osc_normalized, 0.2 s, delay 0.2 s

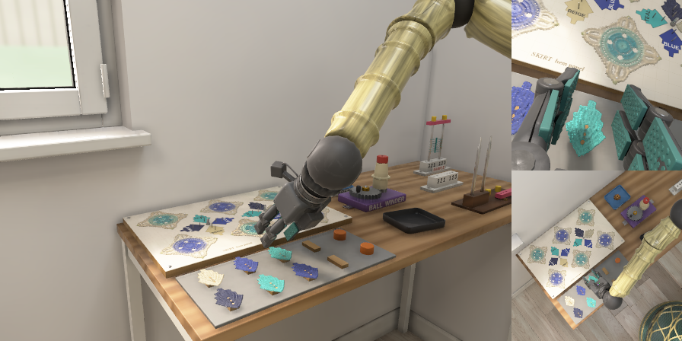R 734 -69 63, 60 -28 -75, -42 -91 0, 47. Base. Camera 388 571 390, 51 -82 -27, -85 -53 0

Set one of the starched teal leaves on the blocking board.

[0.001, -0.004, -0.051, -0.003, 0.006, -0.007, 0.16, 0.000, 0.000, 0.000]
